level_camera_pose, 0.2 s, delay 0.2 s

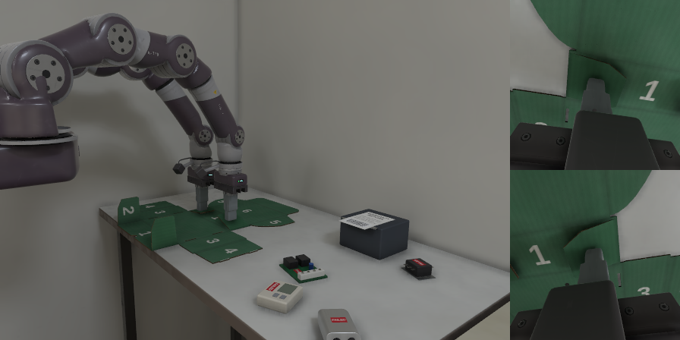R -67 343 1080, 0 100 0, 62 0 -78, 0. L -163 355 1207, 0 100 -1, 62 0 -79, 0. Base. Camera 375, 0 19 98, 100 0 0
R483586520500600500562500422000 L459589552500600499562500421000 B500500500

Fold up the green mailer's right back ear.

R483589521500600500562500422000 L459591552499600499562500421000
